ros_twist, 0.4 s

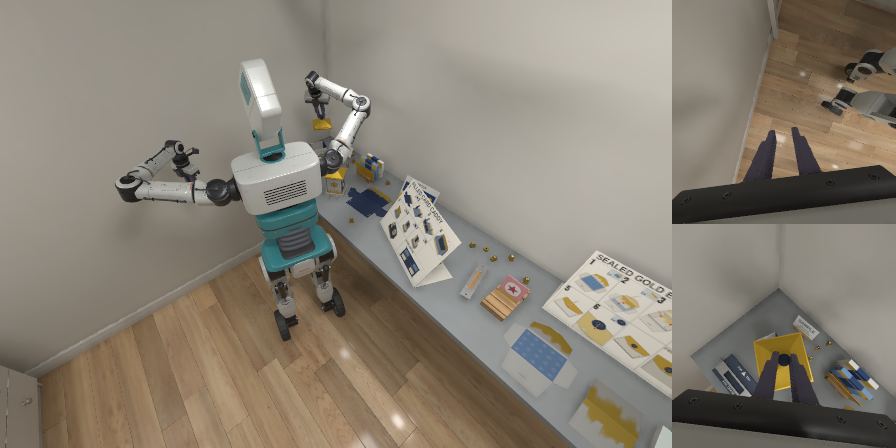R 562 -397 1169, 34 -25 -91, -60 -80 -1, 20. L 406 372 997, 0 -1 -100, -77 -63 0, 29. Base. Camera -924 145 1909, 64 -26 -72, -41 -91 -3

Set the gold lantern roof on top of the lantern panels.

right_twist: {linear: {x: 0.001, y: 0.000, z: 0.002}, angular: {x: 0.00, y: 0.00, z: 0.00}}
right_gripper: {position: 0.012}
left_twist: {linear: {x: 0.000, y: -0.001, z: 0.001}, angular: {x: 0.00, y: 0.00, z: 0.00}}
left_gripper: {position: 0.029}
cmd_vel: {linear: {x: 0.000, y: 0.000}, angular: {z: 0.386}}
